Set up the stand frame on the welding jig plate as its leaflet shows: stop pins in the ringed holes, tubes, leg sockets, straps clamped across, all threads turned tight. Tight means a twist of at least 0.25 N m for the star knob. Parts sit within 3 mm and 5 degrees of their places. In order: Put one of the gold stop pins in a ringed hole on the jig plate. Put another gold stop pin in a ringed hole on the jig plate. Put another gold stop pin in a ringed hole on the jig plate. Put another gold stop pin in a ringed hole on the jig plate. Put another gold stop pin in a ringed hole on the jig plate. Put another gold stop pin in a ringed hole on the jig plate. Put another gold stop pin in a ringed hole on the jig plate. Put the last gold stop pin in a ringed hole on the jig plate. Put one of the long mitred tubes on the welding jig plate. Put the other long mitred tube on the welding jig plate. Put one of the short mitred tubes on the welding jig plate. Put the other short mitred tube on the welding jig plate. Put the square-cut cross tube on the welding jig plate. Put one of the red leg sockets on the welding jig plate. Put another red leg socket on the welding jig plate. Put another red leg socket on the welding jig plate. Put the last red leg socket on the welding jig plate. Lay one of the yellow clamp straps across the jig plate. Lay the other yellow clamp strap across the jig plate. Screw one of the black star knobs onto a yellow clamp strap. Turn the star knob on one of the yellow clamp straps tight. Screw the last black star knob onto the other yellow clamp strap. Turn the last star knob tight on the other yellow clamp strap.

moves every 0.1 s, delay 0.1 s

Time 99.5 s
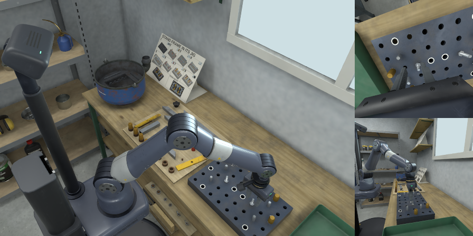C543 R571764411500600500436500577037e499662412

R457499531
R458499531
R457499531
R457499531
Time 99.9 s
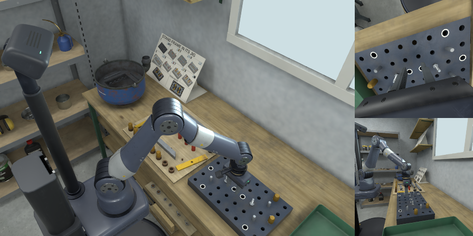C543 R553764425500600500436500577037e487653418

R457499531
R458499530
R457499531
R456499531
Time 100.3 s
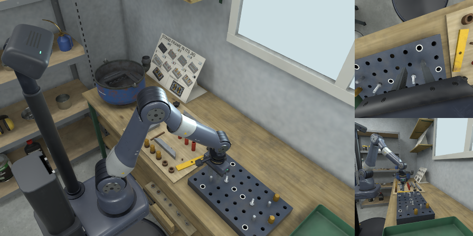C543 R534764439500600500436500577037e476647423

R458500531
R457500531
R458499530
R457499531501500500500
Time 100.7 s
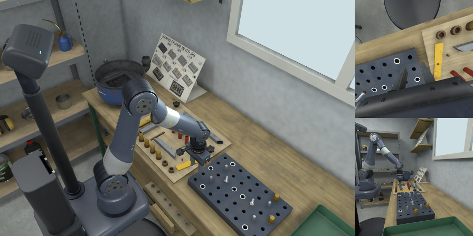C543 R515764453500600499436500577037e465643428

R458500531
R457500532
R458500531
R458502531
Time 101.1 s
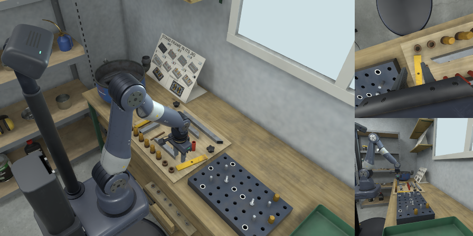C543 R494765468500600500436500577037e456641431

R458504531
R461507530
R463510527
R473513520
